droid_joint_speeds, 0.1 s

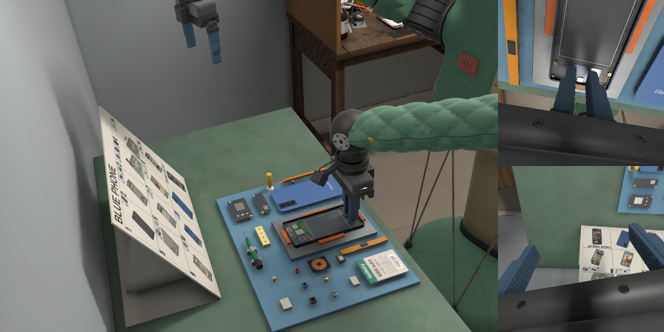R joints 129 47 -110 93 -64 97 -137, 783 -300 341, 0 0 -100, 0 100 0, 110. L joints 118 34 -121 116 105 -68 58, 672 79 45, 0 0 -100, -27 -96 0, 13. Torso joints 539. Camera 1264 716 829, -39 -70 -60, -83 55 -10

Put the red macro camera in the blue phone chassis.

[0.00, 0.00, 0.00, 0.00, 0.00, 0.00, 0.00, 0.00, -0.01, 0.01, 0.08, -0.23, 0.10, -0.13, -0.22, 0.88, 0.001]
